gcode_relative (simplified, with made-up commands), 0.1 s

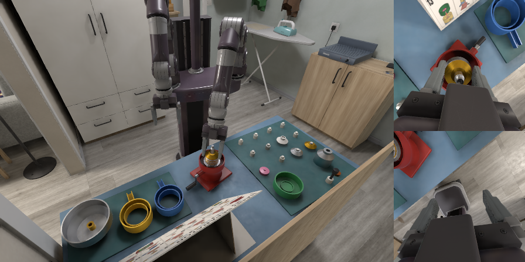R 310 -245 211, 14 -3 -99, -21 -98 0, 94. L 498 -101 142, 35 -23 -91, -55 -84 0, 56. Base. Camera 1025 -317 740, -74 21 -64, 29 96 -1

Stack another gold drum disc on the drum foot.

T2 G91 G1 X0.0 Y0.0 Z0.0 A0.0 B0.0 C0.0 S70.1
